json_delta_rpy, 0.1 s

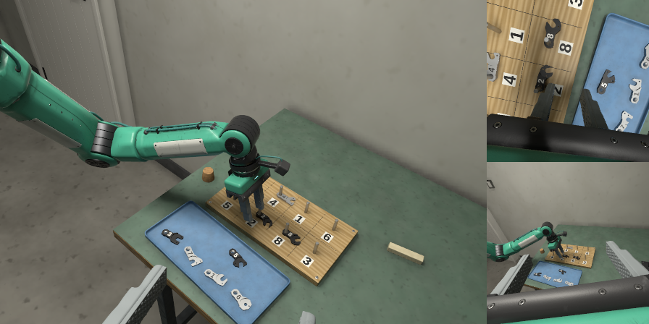R 553 -109 1341, 21 94 -26, 98 -21 3, 110. L 566 351 915, 22 -13 -97, -51 -86 0, 39. Camera 565 -244 1617, -4 73 -68, 99 11 6

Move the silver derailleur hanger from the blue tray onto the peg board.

{"left": {"position": {"x": -11.5, "y": -18.8, "z": -0.4}, "rotation": {"roll": 0.0, "pitch": 0.2, "yaw": 0.7}}}
